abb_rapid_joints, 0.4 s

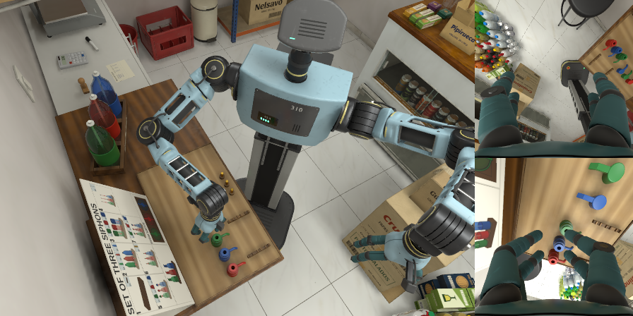R joints 59 32 -68 103 -119 100 84, 458 -107 166, 6 -5 -100, -93 35 -7, 32, tips 19 -24 131, 19 24 131, -19 24 131, -19 -24 131. L joints 143 57 -126 89 116 -101 116, 465 348 444, 0 0 -100, 0 -100 0, 112, tips 19 66 131, 19 -66 131, -19 -66 131, -19 66 131. Torso joints 840. Base. Camera 780 47 1165, -52 -14 -84, -35 94 7
T_ROB_R: MoveAbsJ [58.8,31.8,-68.3,103.2,-119.3,100.0,84.0], vmax, fine, tool0;
T_ROB_R: g_MoveTo 31.6;
T_ROB_R: Set_thumb [18.5,-23.9,131.0];
T_ROB_R: Set_index [18.6,23.8,131.5];
T_ROB_R: Set_middle [-18.6,24.0,131.1];
T_ROB_R: Set_ring [-18.6,-24.1,131.2];
T_ROB_L: MoveAbsJ [143.5,56.8,-126.3,89.0,116.5,-101.3,115.9], vmax, fine, tool0;
T_ROB_L: g_MoveTo 111.7;
T_ROB_L: Set_thumb [18.6,66.1,131.0];
T_ROB_L: Set_index [18.6,-66.1,131.0];
T_ROB_L: Set_middle [-18.6,-66.1,131.0];
T_ROB_L: Set_ring [-18.6,66.1,131.0];
Set_torso [839.8];
Set_base [0.0,0.0,0.0];

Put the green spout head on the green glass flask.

T_ROB_R: MoveAbsJ [54.5,28.4,-66.5,102.6,-119.5,100.4,91.0], vmax, fine, tool0;
T_ROB_R: g_MoveTo 30.9;
T_ROB_R: Set_thumb [18.5,-24.6,130.9];
T_ROB_R: Set_index [18.6,23.8,131.0];
T_ROB_R: Set_middle [-18.6,23.5,131.1];
T_ROB_L: MoveAbsJ [143.4,56.7,-126.3,88.9,116.5,-101.3,115.8], vmax, fine, tool0;
Set_base [0.1,0.0,0.0];
